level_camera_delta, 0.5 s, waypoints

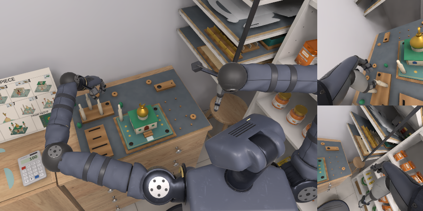R 233 633 536, 0 100 0, 47 0 88, 96, tips 15 -12 123, 21 106 124, 4 106 125, -13 107 122, -28 104 102. L -265 883 747, 3 100 5, -45 5 -89, 28, tips 15 -25 124, 24 -68 125, 6 -69 125, -10 -40 66, -21 -39 59. Base. Camera 1077, 2 79 61, 100 -2 0

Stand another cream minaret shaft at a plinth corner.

R500500500 L487520505500500501499t500500500i500500500m500500500r500500500l500500500 B500500500
